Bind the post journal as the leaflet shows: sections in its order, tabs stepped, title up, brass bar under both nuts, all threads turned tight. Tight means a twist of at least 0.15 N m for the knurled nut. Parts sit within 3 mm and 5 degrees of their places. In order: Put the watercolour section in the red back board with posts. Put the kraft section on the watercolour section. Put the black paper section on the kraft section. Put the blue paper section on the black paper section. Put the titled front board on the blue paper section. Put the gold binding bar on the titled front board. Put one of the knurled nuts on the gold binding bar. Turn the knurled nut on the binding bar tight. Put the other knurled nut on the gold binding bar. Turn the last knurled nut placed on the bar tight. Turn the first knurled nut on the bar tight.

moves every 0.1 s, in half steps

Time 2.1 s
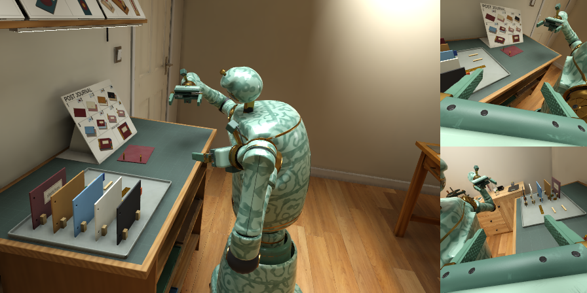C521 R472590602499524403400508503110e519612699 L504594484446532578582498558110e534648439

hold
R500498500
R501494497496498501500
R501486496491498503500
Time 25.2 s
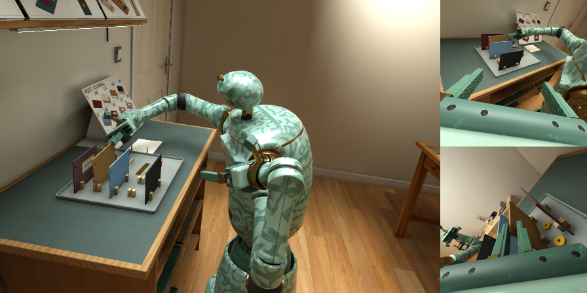C521 R412622548494514401426565514015e466598651 L511594457437532570574498567110e546648416

R508512611503502459500e544486542
R508514611504502456500e545494540
R506514612504504456500e541498535
R508514611505504458500e540502531
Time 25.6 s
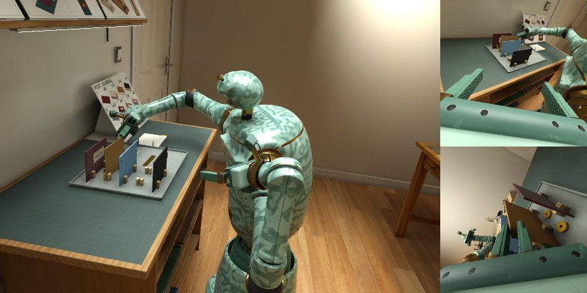C521 R413623571496516401447583516013e477597660 L511594457437532570574498567110e546648417

R512520610506502460500e539514529
R515530609508502461500
R516530604509502463500
R516510585507502470500
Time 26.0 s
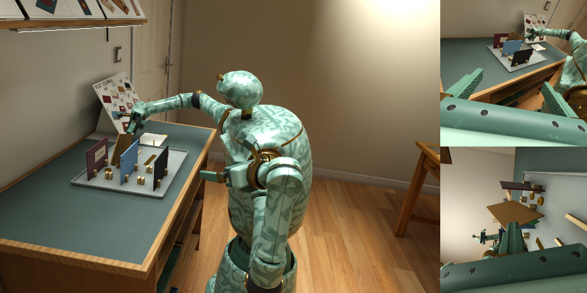C521 R416627594499520402472594519000e485600666 L511594457437532570574498567110e546648416

R512504547
hold
hold
hold
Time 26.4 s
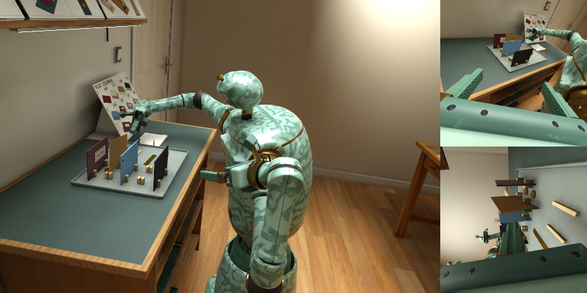C521 R417627600500522402479595521000e487600667 L511594457437532570574498567110e546648416

R505496503502500499535
R518490509513506500500
R533484516524512502500
R546492523531516504500
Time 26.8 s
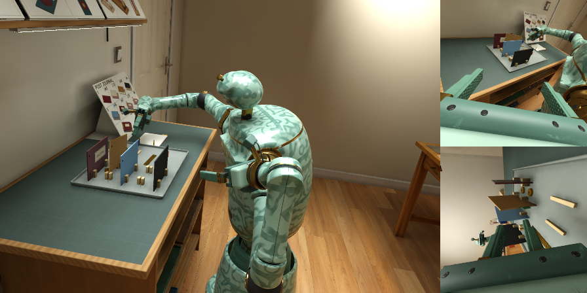C521 R421626602495531405479593531035e494601671 L511594457437532570574498567110e546648416

R551506525533516504500
R549514526532516502500
R547518526532516502500
R542520526534516501500
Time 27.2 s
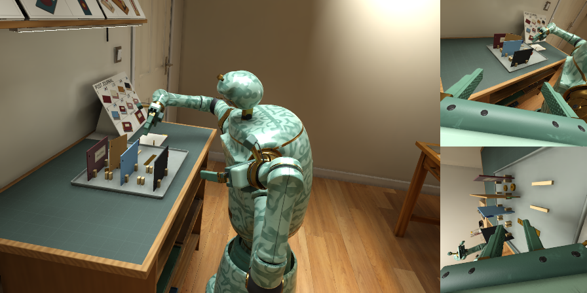C521 R430628607484550415482583552035e509609675 L511594457437532570574498567110e546648416

R540520525534516501500
R535520524534514501500
R533520523536514501500
R528522520535512499500e517508501
